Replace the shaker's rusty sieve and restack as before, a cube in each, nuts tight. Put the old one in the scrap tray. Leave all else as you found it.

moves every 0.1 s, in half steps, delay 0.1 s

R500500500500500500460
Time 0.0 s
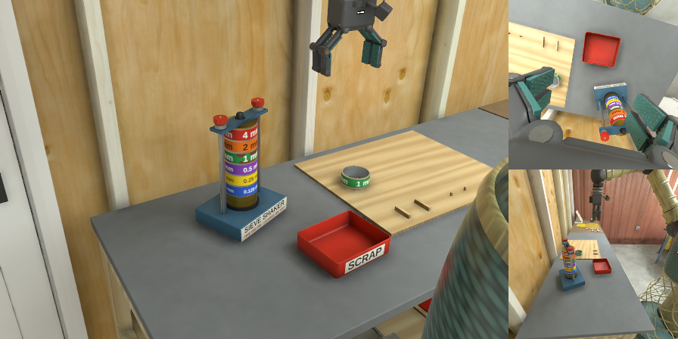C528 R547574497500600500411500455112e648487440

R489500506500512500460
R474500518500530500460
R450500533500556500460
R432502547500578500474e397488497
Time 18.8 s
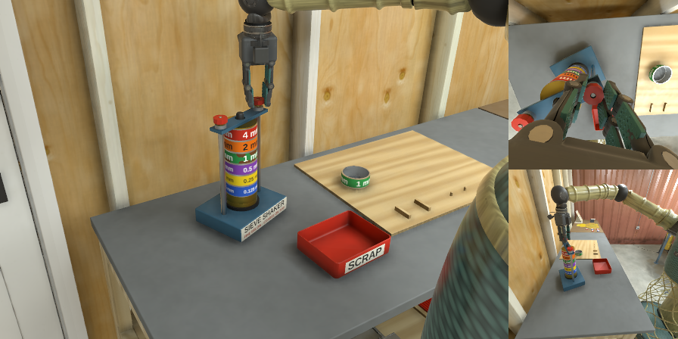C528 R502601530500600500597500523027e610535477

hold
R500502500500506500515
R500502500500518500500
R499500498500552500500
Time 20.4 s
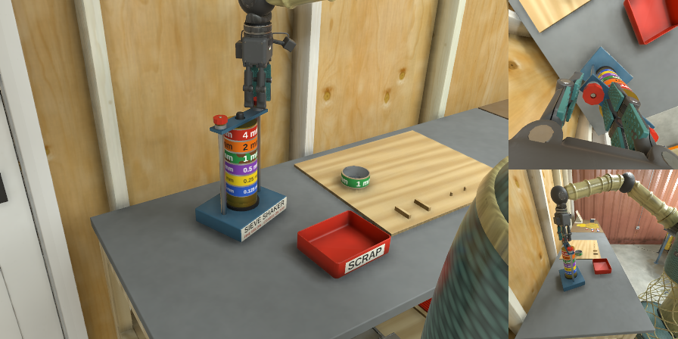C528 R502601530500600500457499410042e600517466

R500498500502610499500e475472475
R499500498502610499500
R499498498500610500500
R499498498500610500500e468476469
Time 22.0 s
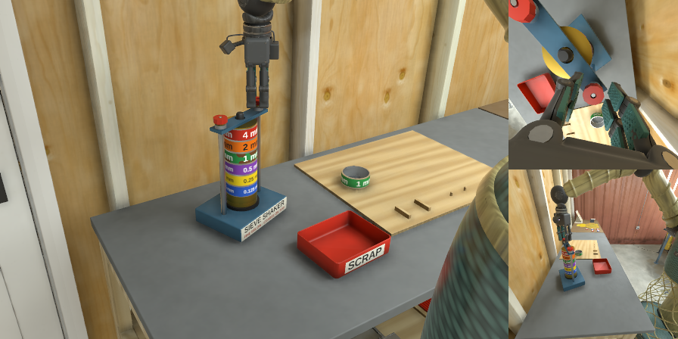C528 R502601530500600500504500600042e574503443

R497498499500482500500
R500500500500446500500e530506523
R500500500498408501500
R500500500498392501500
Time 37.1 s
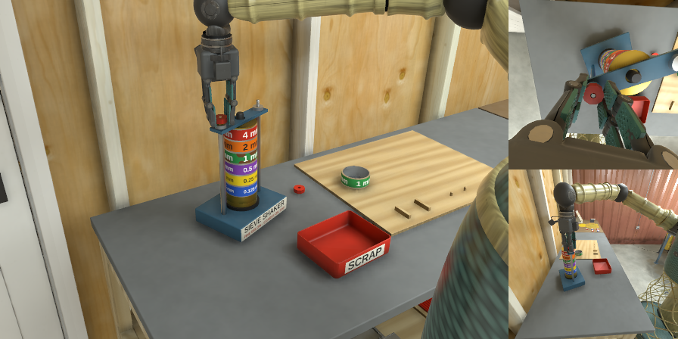C528 R481601504500600500596500528027e598535475

R497502499500518500500
R497502499500552500500
R499500498500586500500e494478488
R501496497500600500500
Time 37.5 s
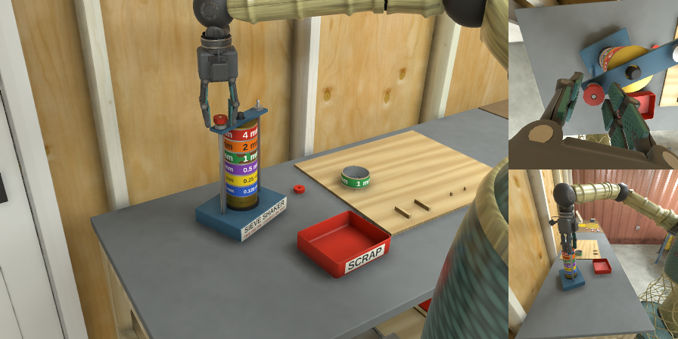C528 R481602504500600500600500509042e597533474

R500498500500604500500e492472484
R500498500500608500500
R500500500500608500500e490470481
R499498498500610500500
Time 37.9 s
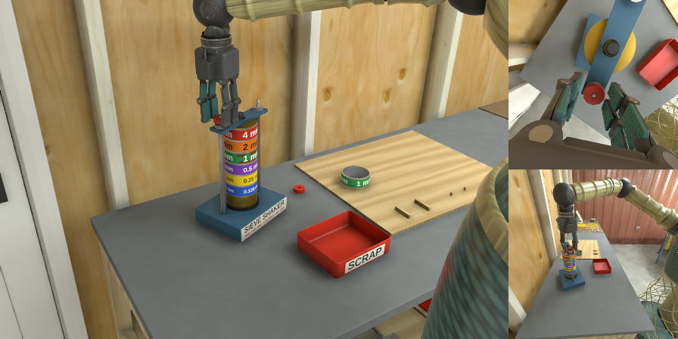C528 R481601504500600500577500436042e595527470

R499498498502610499500e488468477
R499498498502608499500
R500500500500608500500
R500500500501610502500e483468473
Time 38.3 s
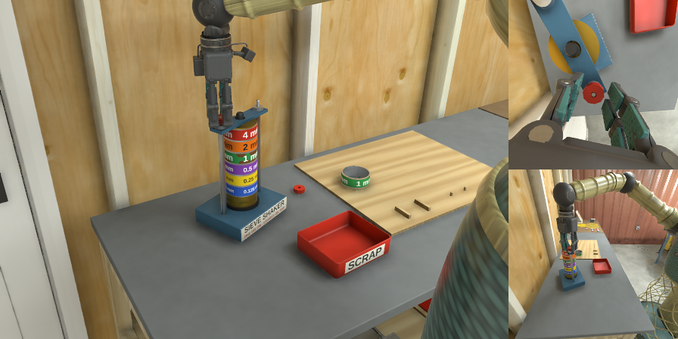C528 R481601504500600500505500400042e592520465

R502498499501608502500
R502498499500608500500e479468468
R499498498500608500500
R497500499500610500500e472468463
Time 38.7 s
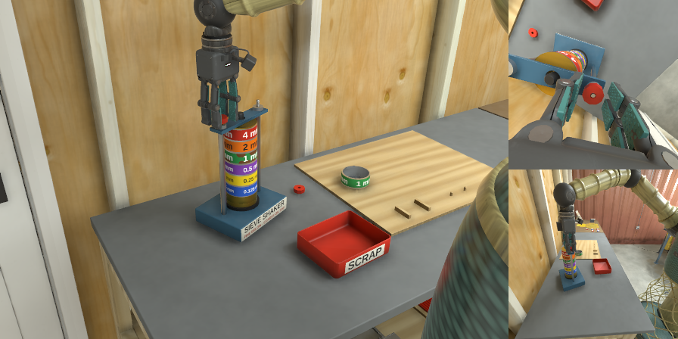C528 R481601504500600500430500429042e588513459

R500498500502610499500
R502498499500608500500e471470461
R499498498500610500500
R500500500500608500500e465476460
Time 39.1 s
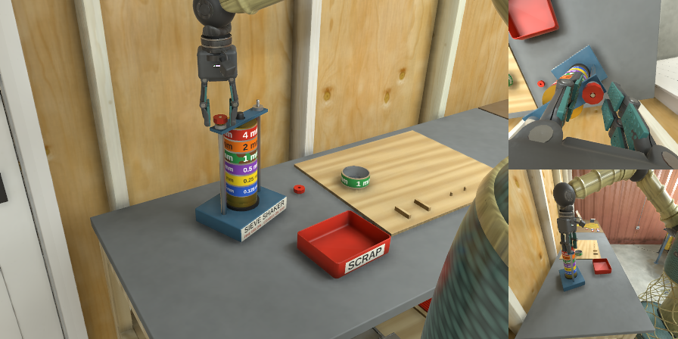C528 R481601504500600500400500504042e582506450

R497498499502608499500
R501500497502608499500e462478454
R500498500500610500500
R500500500501608502500
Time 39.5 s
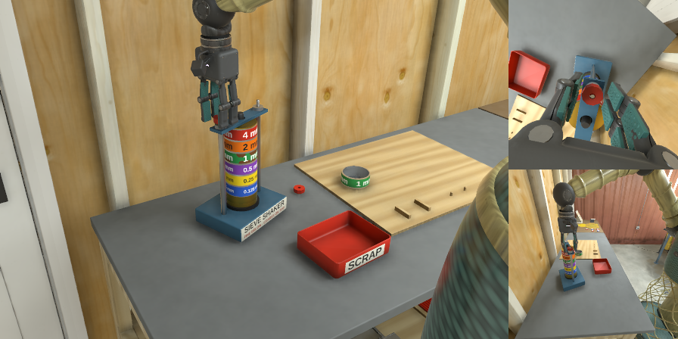C528 R481601503500600500436500577042e573500440

R500500500502604499500e458488450
R499498498502574499500
hold
R503500501500504500500
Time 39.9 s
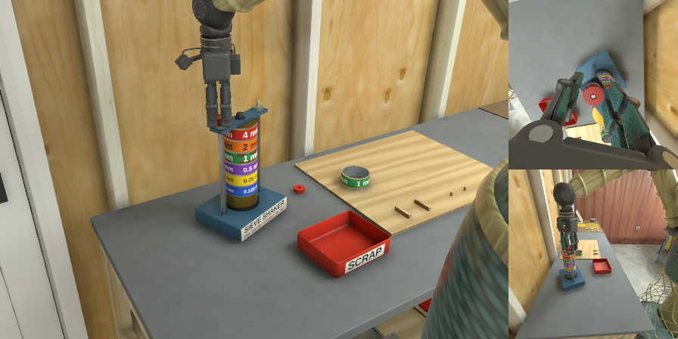C528 R481601503500600500502500600042e565498431

hold
hold
hold
R499498498500494500481
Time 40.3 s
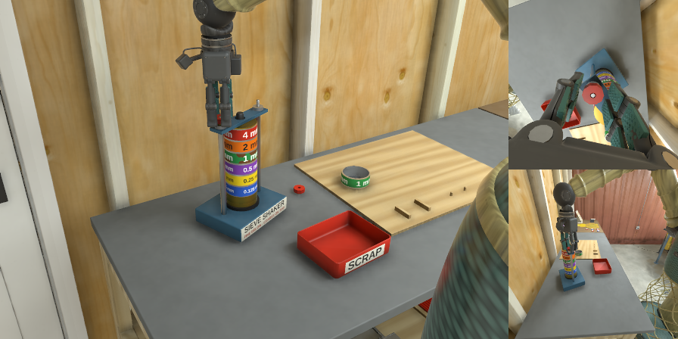C528 R481601504500600500504500600042e565498431

R500500500500482500500
R500500500500448500500
R499500498500410500500e538510543
R499502498498394501500
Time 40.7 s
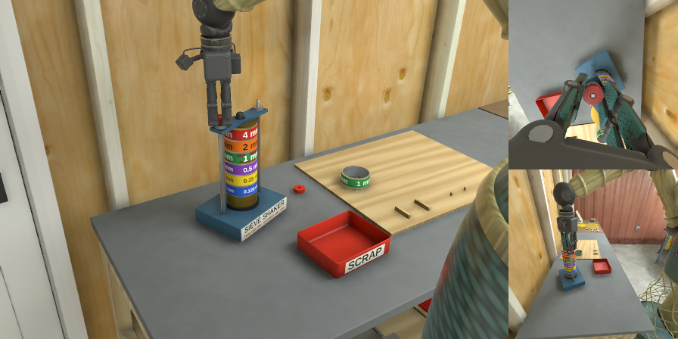C528 R481601504500600500485500599029e567498433

R500502500498390501500
R500502500497390499490e543522552
R499502498499390498500
R497502499497390499500e538530550
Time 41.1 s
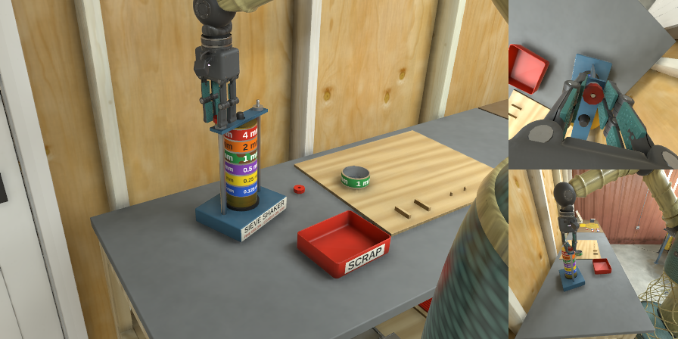C528 R481601503500600501417500556029e576501443

R497502499497390499500
R498502501497390499500e534536548
R498502501499390498500
R497502499499390498500e527538542
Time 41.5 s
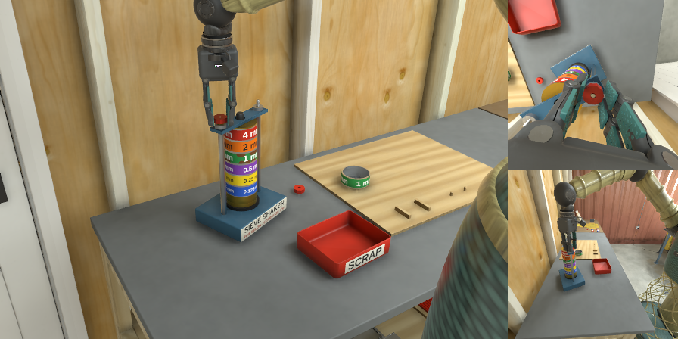C528 R481601503500600500405500467029e586509455

R497502499499392498500
R497502499499390498500
R497502499499390498500e520540535
R497502499499390498500
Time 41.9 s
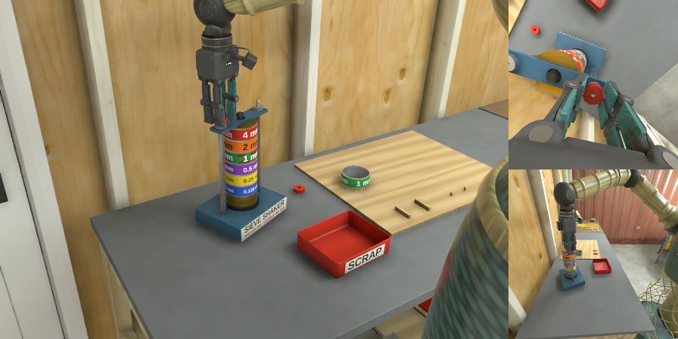C528 R481601503500600500450500413029e590514461

R497502499498390501500
R497502499498390501500e516540530
R496502497497390499500
R496502497497390499500e510538524
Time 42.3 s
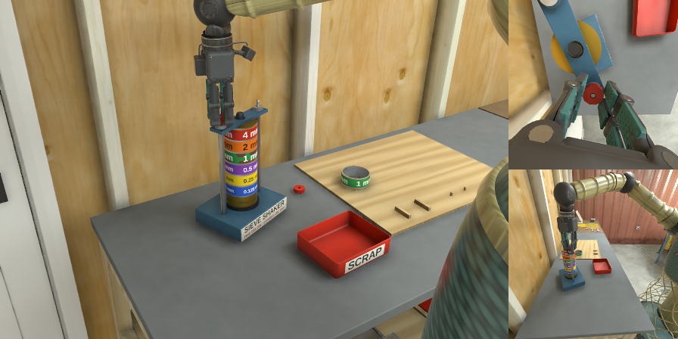C528 R481601504500600501531501405029e594522467

R496502497497390499500
R496502497499392498500e507538521
R496502497499394498500
R496502497497396499500e503534519
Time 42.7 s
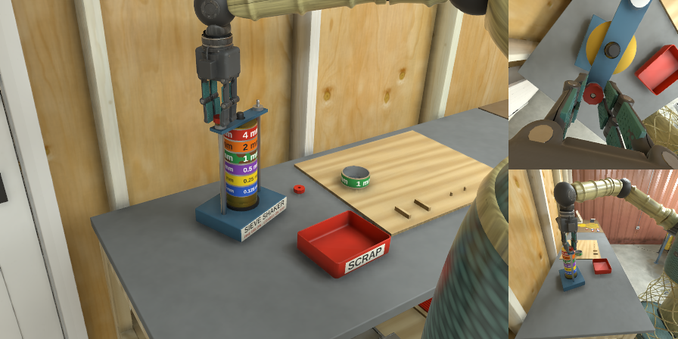C528 R481601504500600501595501467029e597531473

R496502497499398498500
R496502497499430498500
R498502496499474498500
R498502496499494498500
